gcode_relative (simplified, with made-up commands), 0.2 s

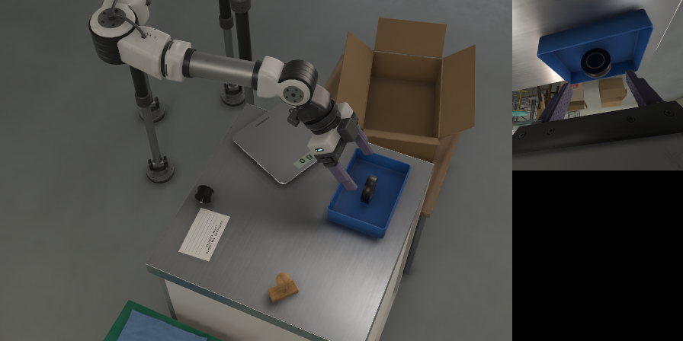R 844 240 824, 37 46 -81, -78 62 -1, 85. Camera 1574 -100 1885, -58 11 -80, 23 97 -4

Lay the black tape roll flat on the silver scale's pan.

G91 G1 X5.2 Y6.2 Z-22.6 A0.1 B0.5 C-0.5 S85.0
